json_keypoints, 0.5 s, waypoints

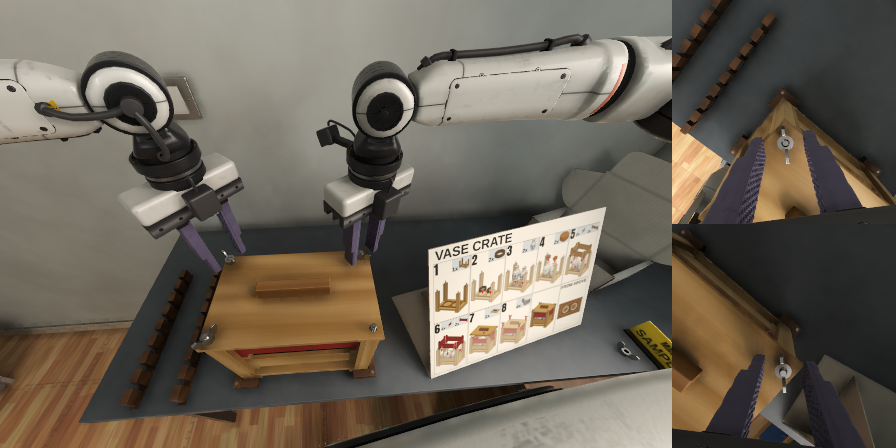R 391 -118 241, 0 0 -100, 41 -91 0, 40. L 425 125 253, 0 0 -100, 65 -76 0, 40. Base. Head -12 46. Camera 148 -17 580, 68 -15 -72, -21 -98 0
{"right": {"points": [391.2, -117.7, 361.2, 379.0, -90.2, 241.2, 403.7, -145.0, 241.2]}, "left": {"points": [424.3, 124.9, 372.6, 444.1, 101.6, 252.7, 405.2, 147.6, 252.5]}, "base": [0.0, 0.0, 0.000], "head": [-0.211, 0.803]}

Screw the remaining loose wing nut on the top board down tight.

{"right": {"points": [390.8, -117.7, 358.2, 386.4, -108.5, 238.2, 394.9, -126.8, 238.2]}, "left": {"points": [424.6, 124.8, 372.4, 444.3, 101.6, 252.5, 405.5, 147.5, 252.3]}}
